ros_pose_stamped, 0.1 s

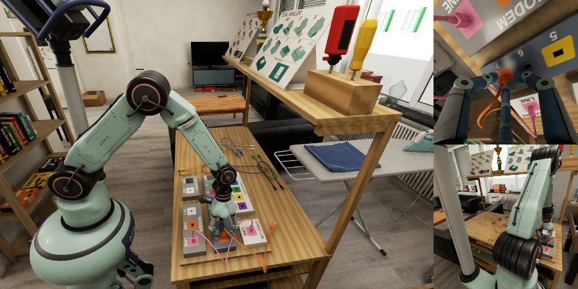R 458 -80 898, -2 -17 -99, 88 46 -10, 30, tips 0 -24 147, 20 12 146, -20 11 146. Base. Camera 346 -585 1580, 14 85 -50, 99 -16 0
pose: {position: {x: 0.4580, y: -0.0797, z: 0.8981}, orientation: {x: 0.513, y: 0.854, z: -0.078, w: 0.037}}
gripper: {position: 0.0301}
thumb: {thumb_x: 0.0000, thumb_y: -0.0236, thumb_z: 0.1466}
index: {index_x: 0.0198, index_y: 0.0115, index_z: 0.1463}
middle: {middle_x: -0.0197, middle_y: 0.0112, middle_z: 0.1465}
base: {forward: 0.0000, left: 0.0000, turn_left: 0.000}

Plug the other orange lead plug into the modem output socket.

pose: {position: {x: 0.4582, y: -0.0806, z: 0.9231}, orientation: {x: 0.515, y: 0.853, z: -0.067, w: 0.057}}
gripper: {position: 0.0308}
thumb: {thumb_x: 0.0000, thumb_y: -0.0231, thumb_z: 0.1462}
index: {index_x: 0.0203, index_y: 0.0115, index_z: 0.1464}
middle: {middle_x: -0.0208, middle_y: 0.0119, middle_z: 0.1468}
base: {forward: -0.0001, left: 0.0002, turn_left: 0.000}
